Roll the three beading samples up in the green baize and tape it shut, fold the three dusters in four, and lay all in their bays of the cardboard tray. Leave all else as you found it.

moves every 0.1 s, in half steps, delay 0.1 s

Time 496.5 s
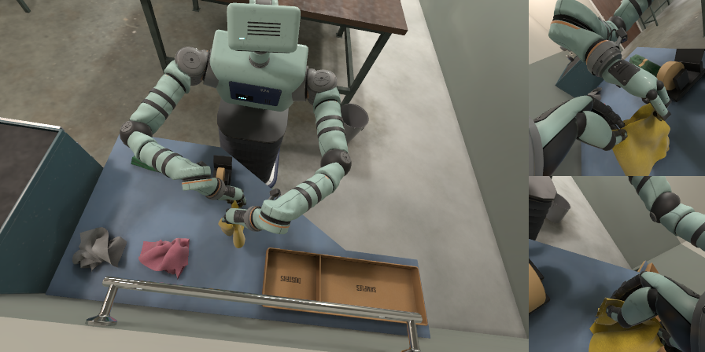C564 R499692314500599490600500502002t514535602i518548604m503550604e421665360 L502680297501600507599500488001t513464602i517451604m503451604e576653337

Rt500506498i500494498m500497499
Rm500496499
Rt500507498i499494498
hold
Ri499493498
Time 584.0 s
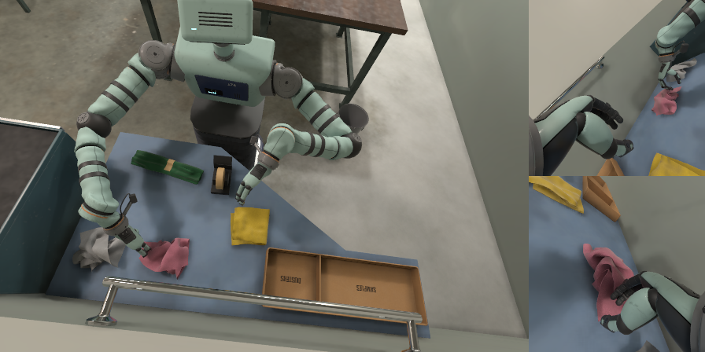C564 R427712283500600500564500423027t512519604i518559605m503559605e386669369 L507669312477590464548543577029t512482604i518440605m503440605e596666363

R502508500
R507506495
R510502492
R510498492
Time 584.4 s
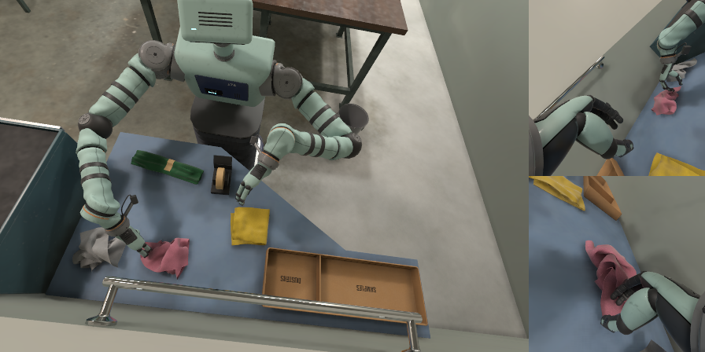C564 R427715283500600500564500423027t512519604i518559605m503559605e387670369 L507669312477590464548543577029t512482604i518440605m503440605e596666363

R507496495
R504496499
hold
R500498502
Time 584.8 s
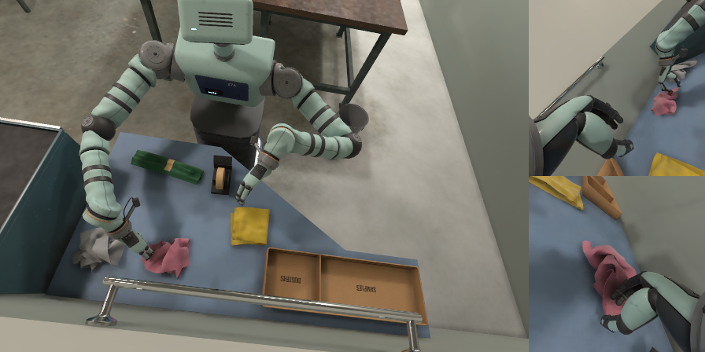C564 R429715281500600500564500423027t512519604i518559605m503559605e389670367 L507669312477590464548543577029t512482604i518440605m503440605e596666363

hold
hold
hold
R500492502498494498500t500501500i500499500m500499500
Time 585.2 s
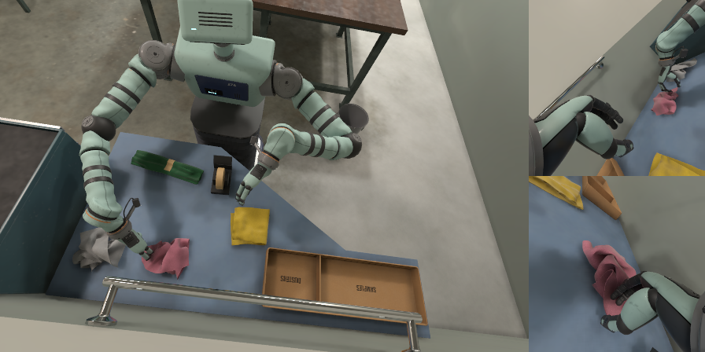C564 R429715281500600500564500423027t512519604i518559605m503559605e389670367 L507669312477590464548543577029t512482604i518440605m503440605e596666363

R500488500495490495500t501500500
R500490498493486494500t501504499i500497499m500498499
R499490496492480492500t500502500i500498500m500498500
R495494493492478492500t500502500m500499500
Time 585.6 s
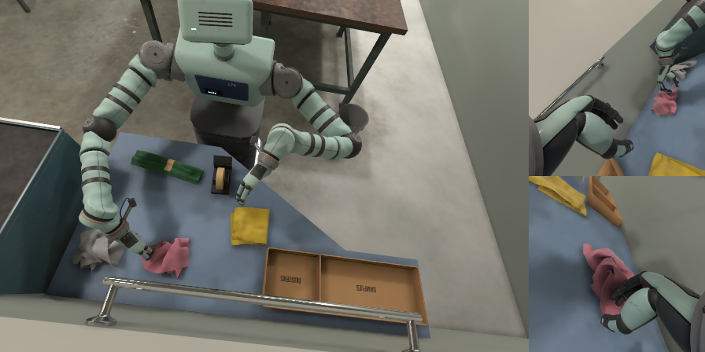C564 R429714280504600496571495430024t513521604i518557605m503558605e390671367 L507669312477590464548543577029t512482604i518440605m503440605e596666363

R495496493493480492500t500505500i500497500m500499500
R497498495495482493500t500499500i499500500
R498502498495486495500t500499500i500501500
R500504500i500501500
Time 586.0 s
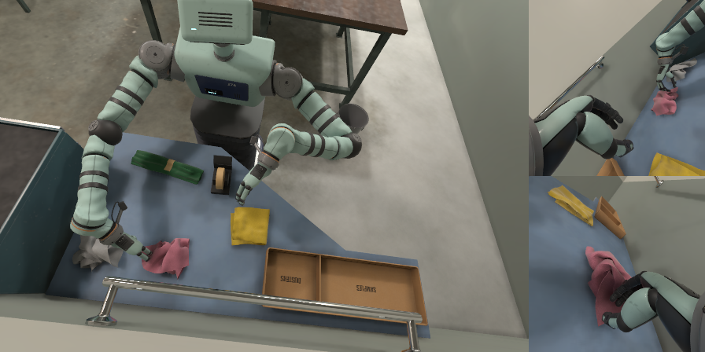C564 R428714278511599493580487442021t513523604i518556605m504557605e394672365 L507669312477590464548543577029t512482604i518440605m503440605e596666363

R502506502500498502500t500497500i500502500m500502500
R502504502503500505500
R504498501505500505500i500503500m500503500
R506498501506500510500t500497500i500502500
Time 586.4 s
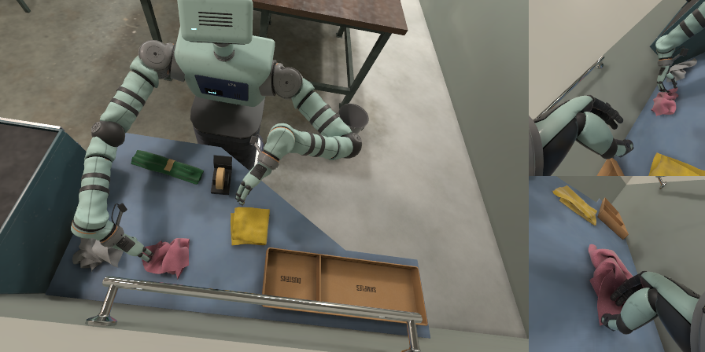C564 R428715277509599494582489443024t513521604i518558605m503558605e396672364 L507669312477590464548543577029t512482604i518440605m503440605e596666363

R504500501508500512500
R502500502506500512500t500498501
R501498504506500510500
hold
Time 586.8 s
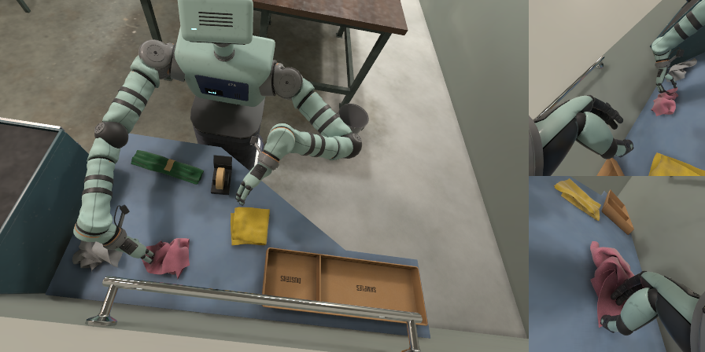C564 R429716277501600499582498443028t513519604i518560605m504560605e401670361 L507669312477590464548543577029t512482604i518440605m503440605e596666363

hold
Rm500500501
hold
R501498504
R501500504
hold
R499500504
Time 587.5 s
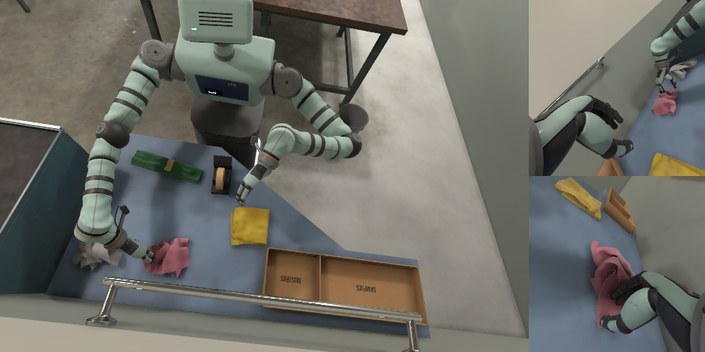C564 R429716277500600500582500443028t513518605i518560605m504559605e402669361 L507669312477590464548543577029t512482604i518440605m503440605e596666363

Rm500501500
hold
Rt500503499i500499500m500499500
Rt500508498i500496499m500497499
R501502504t501513497i500493499m500496499
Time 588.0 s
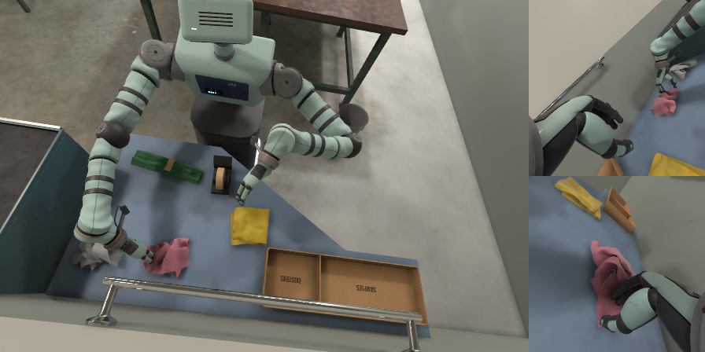C564 R429716277500600500582500443027t513520604i518559605m504559605e402669360 L507669312477590464548543577029t512482604i518440605m503440605e596666363

R501500504t501513497i500493498m500496499
Ri500494499m500497500
Rt500506499i500496499m500497500
R499500506i500497500m500497500
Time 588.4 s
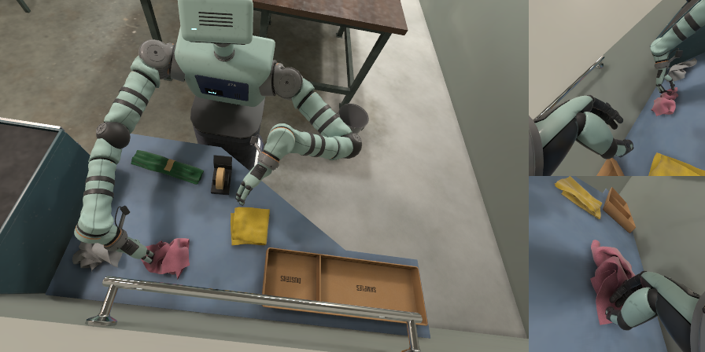C564 R429716277500600500582500443007t514533601i518551603m504554604e402669360 L507669312477590464548543577029t512482604i518440605m503440605e596666363

Rt499490503i500505502m500502501
Rt499491503m500502501
Rt500497501i500502501m500501501
Rt500506499i500498500m500498500
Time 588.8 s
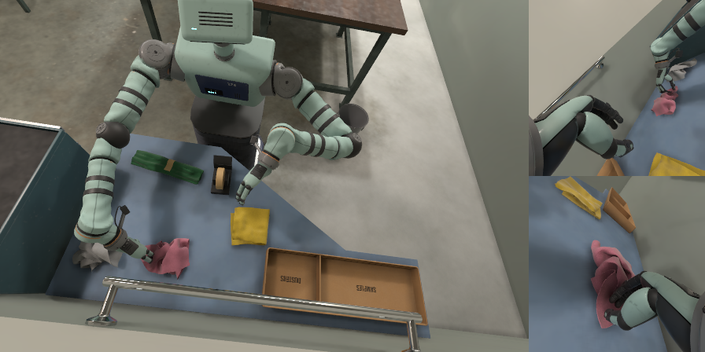C564 R429716277500600500582500443011t513529603i517552604m504554604e402669361 L507669312477590464548543577029t512482604i518440605m503440605e596666363

Rt501510497i500495498m500497499
Rt501509497i500495498m500497499
Rt501506498i500496499m500497500
Rt500503499
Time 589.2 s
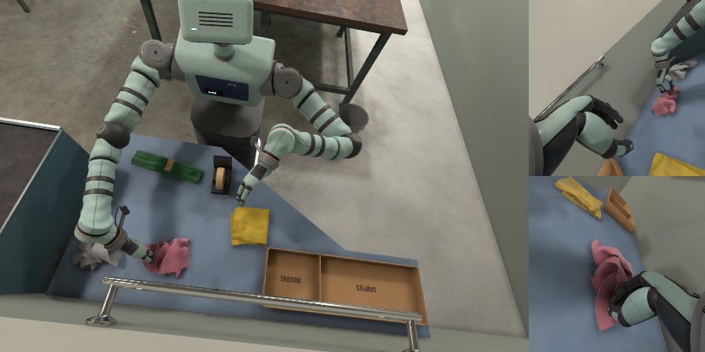C564 R429716277500600500582500443000t514538601i518548603m504551603e402669360 L507669312477590464548543577029t512482604i518440605m503440605e596666363

R499500506i500498500
R499496504t499494504i500502502m500499502
Rt499495504i500501502m500498502
R501498504t499497502i500499501m500497501
Rt500502501i500497501m500496501
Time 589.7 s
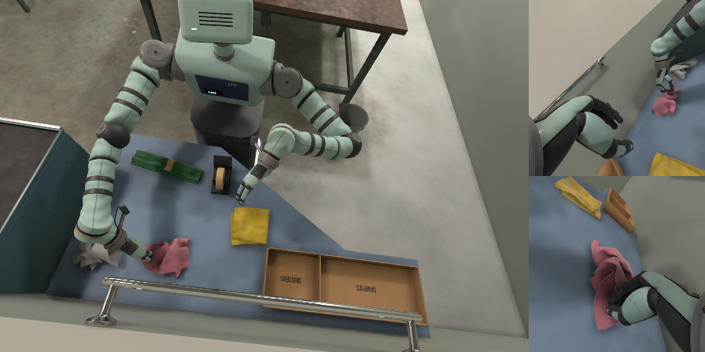C564 R429716277500600500582500443001t513534604i518548605m504548605e403669360 L507669312477590464548543577029t512482604i518440605m503440605e596666363

Rt500503500i500496500m500495500
Rt500504500i500495500m500495500
Rt500505500i500494499m500495500
Rt500505500m500495500
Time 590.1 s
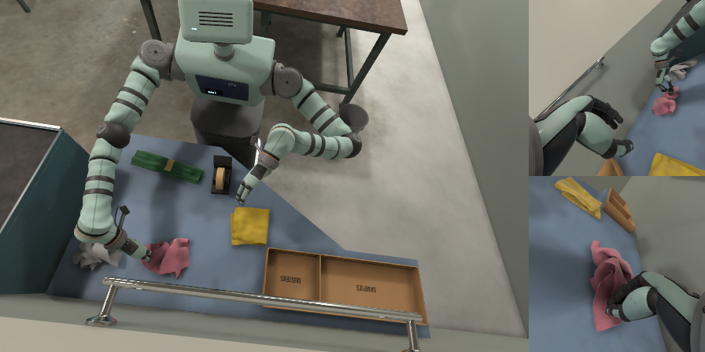C564 R429716277500600500582500443000t513536605i518545606m504543605e403669360 L507669312477590464548543577029t512482604i518440605m503440605e596666363

Ri500494498
Rt501508498i499493498m500497499
Rt501514495i499490496m500496498
Rt502518493i498487495m500495497
